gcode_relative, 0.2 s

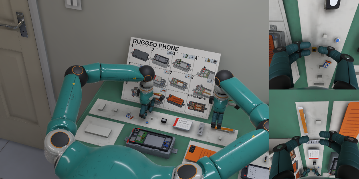R 554 -247 76, -1 1 -100, -100 -3 0, 25, tips 0 -21 130, 12 20 131, -12 21 131. L 583 78 4, 2 0 -100, -100 5 -2, 17, tips 0 18 129, 12 -16 131, -12 -16 130. Base. Camera -754 -376 1331, 72 27 -64, 34 -94 -2

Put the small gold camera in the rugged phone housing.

T1 G91 G1 X0.0 Y0.0 Z0.0 A0.0 B0.0 C0.0 S24.8
T2 G91 G1 X0.0 Y0.0 Z0.0 A0.0 B0.0 C0.0 S7.1
T2 M100 (thumb) 0.0 -6.2 0.0
T2 M100 (index) 0.0 5.1 0.1
T2 M100 (middle) 0.0 4.9 0.3
